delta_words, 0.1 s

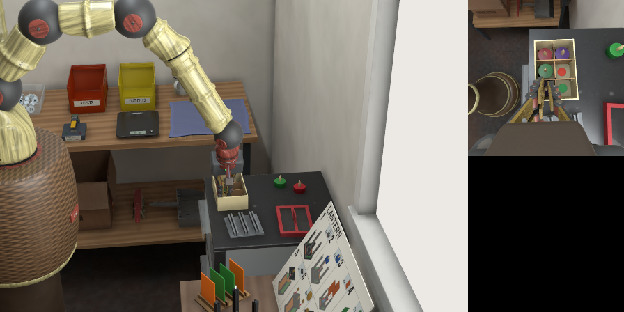R -31 1203 1916, -5 92 40, 99 0 14, 8. Camera 1255, 0 49 87, 100 0 0

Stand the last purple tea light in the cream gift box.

R down 2 tipaway 0 open 5
